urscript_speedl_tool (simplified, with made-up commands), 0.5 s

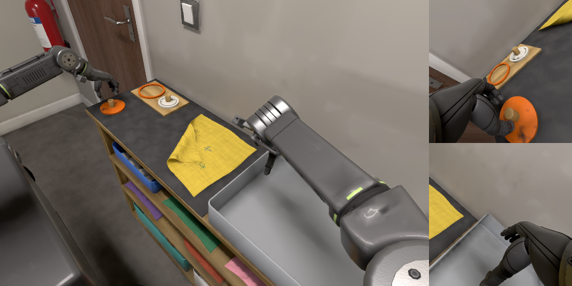R 161 440 407, 0 100 0, 71 0 71, 81, tips 13 -10 103, 18 89 104, 3 90 105, -11 90 102, -24 88 86. L -395 537 824, 0 100 0, -70 0 -71, 42, tips 13 -12 104, 17 -66 105, 4 -67 106, -10 -67 102, -23 -68 92. Base. Camera 1402, 1 69 72, 100 -1 0

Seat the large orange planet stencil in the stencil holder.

right: speedl(in_tool([0.000, 0.000, 0.000, 0.00, 0.00, 0.00]), a=5)
right: rq_move(0)
right: set_thumb([0.000, 0.000, 0.000])
right: set_index([0.000, 0.000, 0.000])
right: set_middle([0.000, 0.000, 0.000])
right: set_ring([0.000, 0.000, 0.000])
right: set_little([0.000, 0.000, 0.000])
left: speedl(in_tool([0.001, 0.001, 0.035, 0.00, 0.00, 0.00]), a=5)
left: rq_move(149)
left: set_thumb([0.000, -0.002, -0.001])
left: set_index([0.002, 0.003, 0.000])
left: set_middle([0.000, 0.005, -0.002])
left: set_ring([0.000, 0.003, 0.000])
left: set_little([0.000, 0.002, 0.000])
set_base([0.000, 0.000, 0.000])
